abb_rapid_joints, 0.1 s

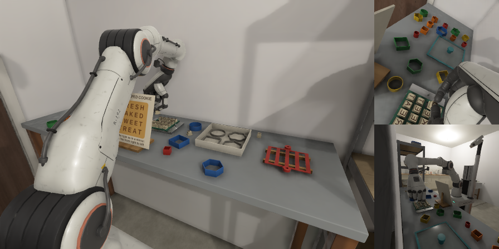R joints -16 43 53 -4 98 -102, 670 275 888, -12 -20 -97, 4 98 -21, 0, tips 24 50 155, 26 79 157, 9 64 89, -14 61 80, -31 59 72. Torso joints 355. Base. Camera -25 -268 1189, 81 44 -39, 47 -88 -2
MoveAbsJ [-16.5,43.2,53.2,-3.9,97.5,-101.7], vmax, fine, tool0;
g_MoveTo 0.2;
Set_thumb [24.4,50.2,154.8];
Set_index [25.8,79.5,157.0];
Set_middle [9.2,63.9,88.8];
Set_ring [-14.3,61.3,79.5];
Set_little [-31.1,59.1,72.1];
Set_torso [354.9];
Set_base [0.0,0.0,0.0];

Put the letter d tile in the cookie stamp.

MoveAbsJ [-16.9,43.5,55.7,-1.8,93.3,-101.2], vmax, fine, tool0;
g_MoveTo 0.0;
Set_thumb [25.5,59.0,150.8];
Set_index [27.0,72.7,153.7];
Set_middle [9.2,64.0,88.7];
Set_ring [-14.5,61.7,79.1];
Set_little [-30.5,59.1,72.1];
Set_base [0.0,-0.1,0.0];
